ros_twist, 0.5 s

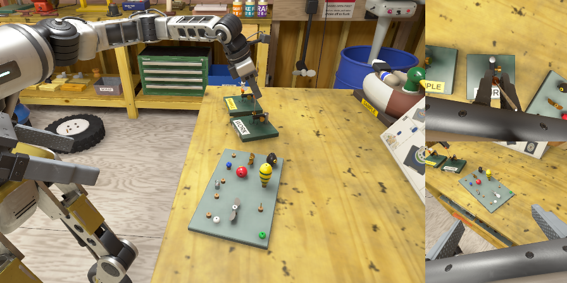R 379 -102 279, 51 64 -58, 84 -52 16, 110. L 493 482 133, 40 18 -90, 41 -91 0, 13. Base. Camera 654 -317 505, -30 77 -56, 94 35 -1

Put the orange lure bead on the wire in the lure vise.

right_twist: {linear: {x: 0.000, y: 0.000, z: 0.000}, angular: {x: 0.00, y: 0.00, z: 0.00}}
right_gripper: {position: 0.110}
left_twist: {linear: {x: 0.000, y: -0.001, z: -0.087}, angular: {x: 0.00, y: 0.00, z: 0.00}}
left_gripper: {position: 0.009}
cmd_vel: {linear: {x: 0.000, y: 0.000}, angular: {z: 0.000}}
